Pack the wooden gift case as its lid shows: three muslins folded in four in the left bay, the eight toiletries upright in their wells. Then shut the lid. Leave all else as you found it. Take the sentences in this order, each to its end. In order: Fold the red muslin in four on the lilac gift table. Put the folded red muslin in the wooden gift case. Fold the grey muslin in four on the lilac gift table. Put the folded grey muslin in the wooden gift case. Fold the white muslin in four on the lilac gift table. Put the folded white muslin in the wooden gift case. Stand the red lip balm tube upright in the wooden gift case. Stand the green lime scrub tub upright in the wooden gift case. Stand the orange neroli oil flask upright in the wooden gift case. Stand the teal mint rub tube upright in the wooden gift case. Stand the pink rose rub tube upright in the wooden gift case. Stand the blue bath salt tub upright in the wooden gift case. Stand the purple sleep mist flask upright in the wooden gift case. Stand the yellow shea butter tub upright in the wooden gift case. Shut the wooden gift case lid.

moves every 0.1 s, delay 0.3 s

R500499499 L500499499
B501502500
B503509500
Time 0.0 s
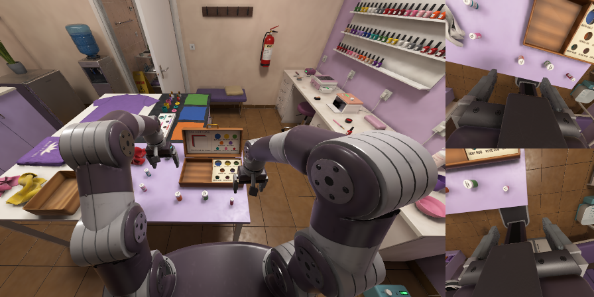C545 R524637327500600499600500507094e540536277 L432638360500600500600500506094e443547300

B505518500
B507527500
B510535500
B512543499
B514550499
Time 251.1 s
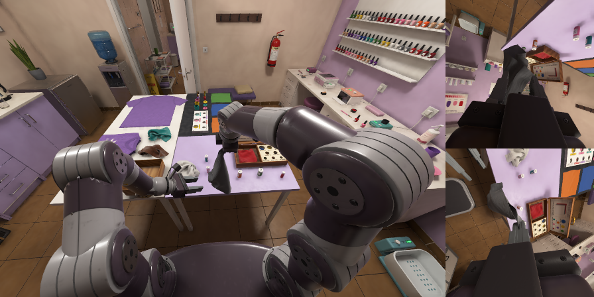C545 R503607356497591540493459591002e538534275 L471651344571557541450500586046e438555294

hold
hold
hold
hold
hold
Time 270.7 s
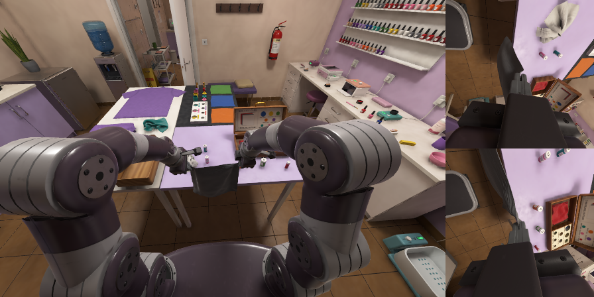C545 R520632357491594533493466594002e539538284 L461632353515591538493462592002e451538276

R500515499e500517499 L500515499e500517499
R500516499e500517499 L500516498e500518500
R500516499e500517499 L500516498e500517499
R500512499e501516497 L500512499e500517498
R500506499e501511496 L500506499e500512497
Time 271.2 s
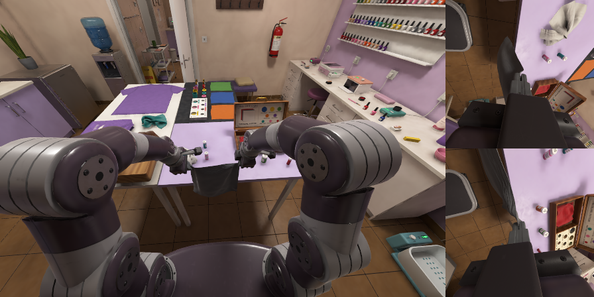C545 R520632357491594533493466594002e539537284 L461632353515591539493462592002e451537276

L500501499
hold
hold
R501500499
hold
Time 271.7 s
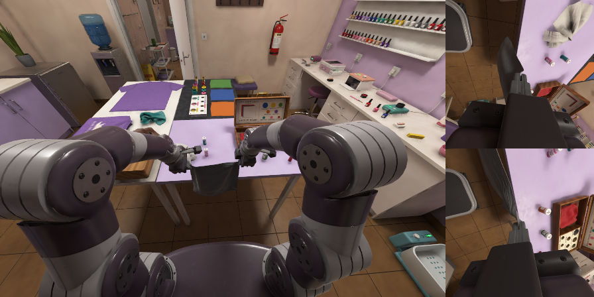C545 R519630357491594533493466594002e539537283 L461630353515591539493462592002e451536275

R500499500 L500500501
R500499503501500500500 L500499503
R500500509 L499499508
R500500514502500501500 L499500514
R501500517 L499500518501500500500
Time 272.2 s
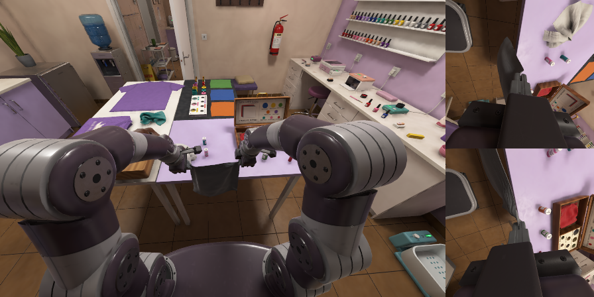C545 R520630358491594534493466594002e539537284 L461630354515591539493462592002e451536276

R501500519502501500500 L499500519502500500500
R500499519503501500500 L498499519
R500499519503500500500 L498499518
R500499518503500500500 L499499518502500501500
R500499519503500501500 L499499519
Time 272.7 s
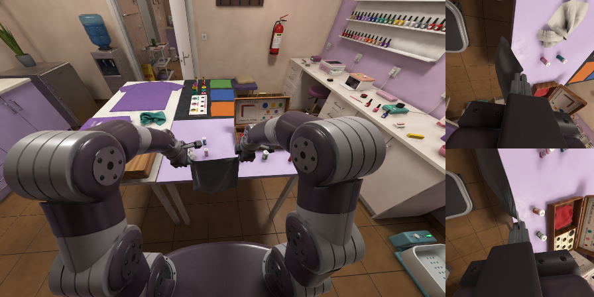C545 R520630366490593536493463593002e538539290 L460631362515591539493461592002e451539283

R500500519 L499499519502500500500
R499501519502500500500 L498500519
R499501519503501500500 L498501519502500500500
R499501519 L499502519502500500500
R499503518502500500500 L499502519503500500500
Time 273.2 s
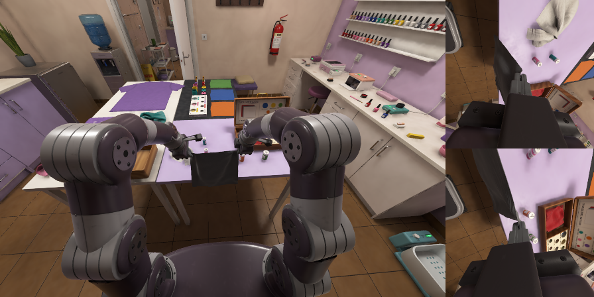C545 R519631378490591540493459591002e537542298 L459631374514590541494459591002e450542291

R499504518502500500500 L499503519
R499504518502500500500 L499504519502500500500
R499504518503500500500 L499505518502500500500
R499505518 L499505517503500500500
R499506517502500501500 L499506516
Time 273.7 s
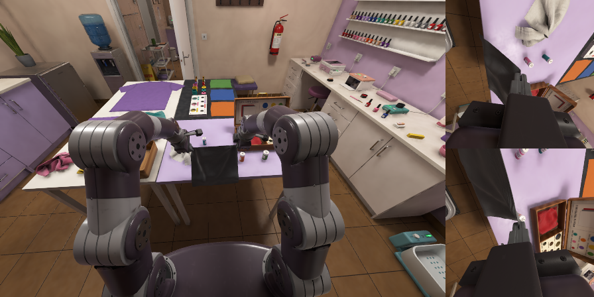C545 R519632388490590543494457590002e536547306 L458633384514589543494457590002e450547300

R499507516502500501500 L499507516502500500500
R499509516502500500500 L499509516502500500500
R499510515502500500500 L499510515502500501500
R499510514502500500500 L499511514502500501500
R499509511502500500500 L499509512502500500500
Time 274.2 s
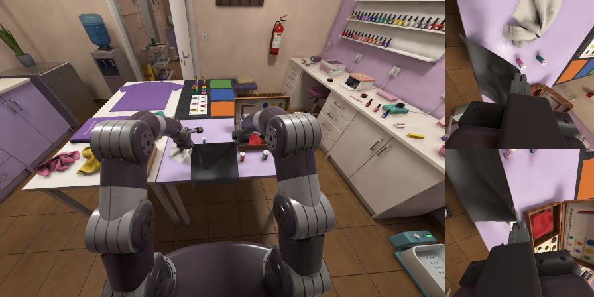C545 R518637399489588546494454588002e535553314 L458637395514587547494454588002e450552307

R500506507 L499506508
R500503503 L500503503
R500500501
R500499500501500500500
hold
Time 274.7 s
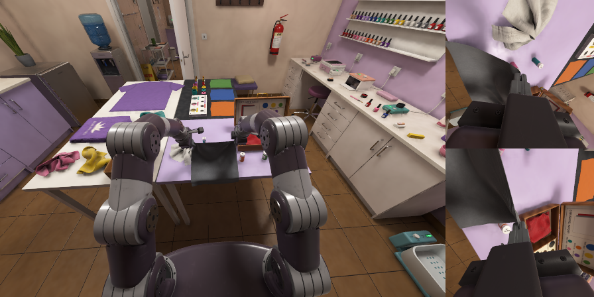C545 R517642405489587547493452587002e535557318 L457642401514586548494452587002e450557312

hold
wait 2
R501499500 L500498501
R502498502 L501498503501500500500
R502498506501501500500 L502499506
R503498508 L503498509501500500500
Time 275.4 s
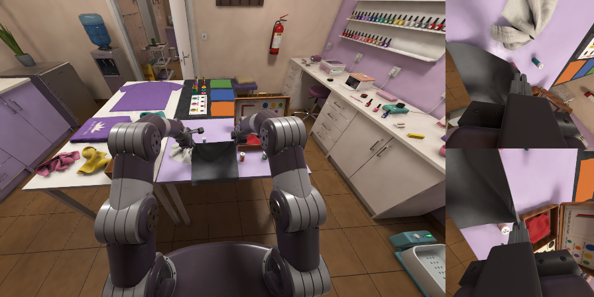C545 R517642405489587548493451587002e535557318 L457642401514586548494452587002e450557313

R503499509 L503498510502500500500
R503499509501500501500 L503497509
R503498507 L503497507
R502498504501500500500 L502498504
hold
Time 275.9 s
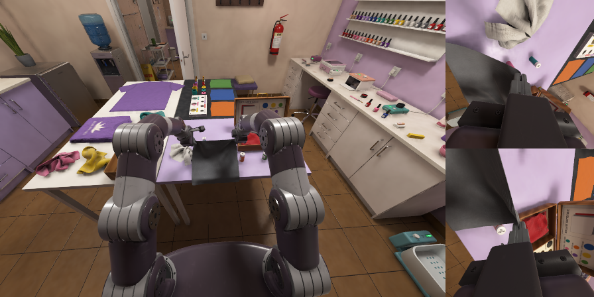C545 R518641409490587549494451587002e535560321 L458642405514585550494450587002e451560315

hold
L500499499
hold
hold
hold
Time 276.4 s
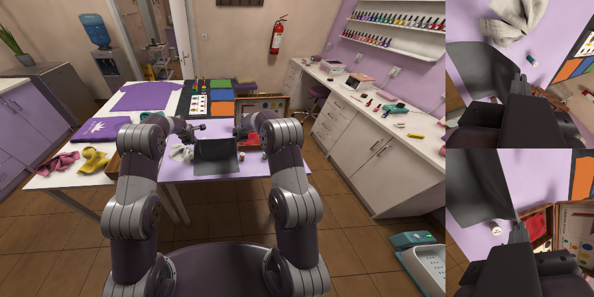C545 R519641411489586549494450586002e535561322 L459641407514585550494450586002e451561316

hold
hold
hold
hold
R500501498 L500501498
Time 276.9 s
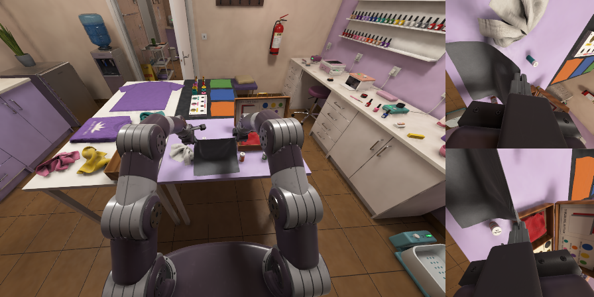C545 R519641411489586549494450586002e535561322 L459641407514585550494450586002e451561316

R500504496 L500504496
R500507494499500500500 L500507493499500500500
R501510493 L501510491
R501512491499500500500 L501511489499500500500
R501511490499500500500 L501511488
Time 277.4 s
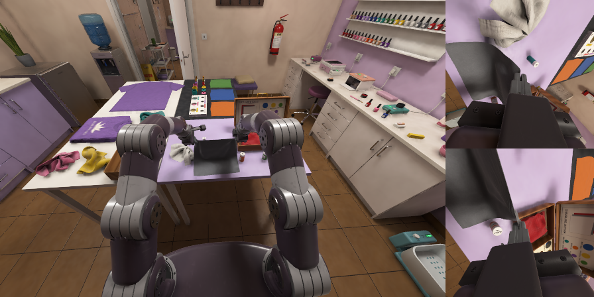C545 R519643410489587549494450587002e535561322 L459643406514586550494451587002e451561316

R500511490498500500500 L501511488499500500500
R500511489 L501511488498500500500
R501511488498500499500 L501510487498500500500
R501510487 L501510486
R501509487499500500500 L501509486499500500500
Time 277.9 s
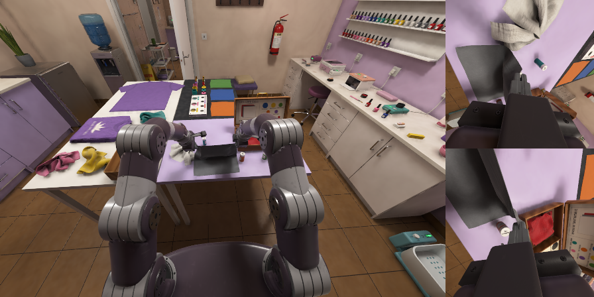C545 R519650405489588547494453588002e535561322 L460650400514587548494453588002e451560315

R501508486498500500500 L501509486498500500500
R501509487 L501509486498500500500
R501510487498500500500 L501510486498500500500
R501510488 L500510487
R501510488499500500500 L501510487499500500500
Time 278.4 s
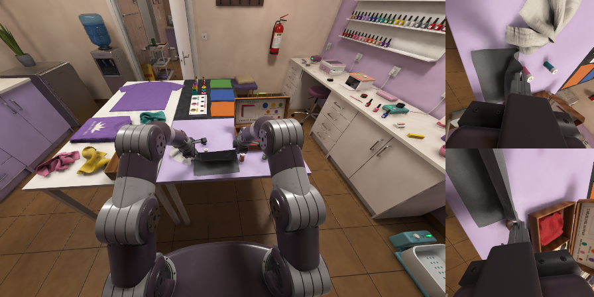C545 R520656399490589544494456589002e535560321 L460656393514588545493455589002e451560314

R500511488498500500500 L501511487498500500500
R500512489 L501512488
R501512490499500500500 L500512489499500499500
R501513491499500500500 L500512490499500500500
R501513492499500500500 L500513492499500500500
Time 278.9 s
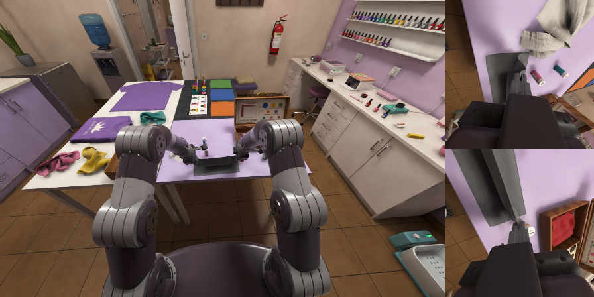C545 R520662393490591541494458591002e535561321 L461662387514589543493458591002e452561314

R501513493 L501514493
R500514494 L500514494
R500513495 L500513494
R500509496 L500509496
R501506497 L500506497
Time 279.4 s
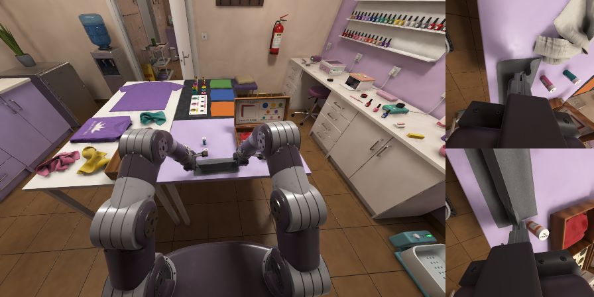C545 R521669389490591540493459591002e534564323 L461669383514590541493459591002e452565314

hold
R500500499
hold
hold
R500496500 L500496500
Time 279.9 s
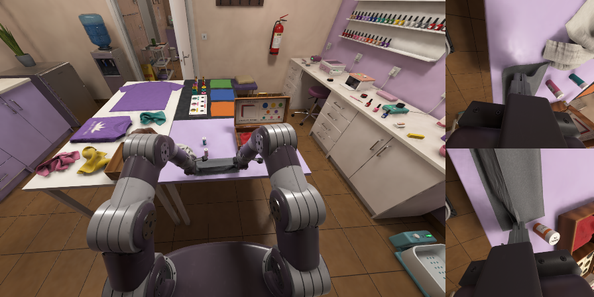C545 R521673388490591540493459591002e534566324 L461673382514590541493459591002e452567315

R500492501 L500492502
R500487503501500500500 L500488504501500500500
R500484505 L499485505
R500482506501500500500 L499482507501500500500
R500482508 L499482508
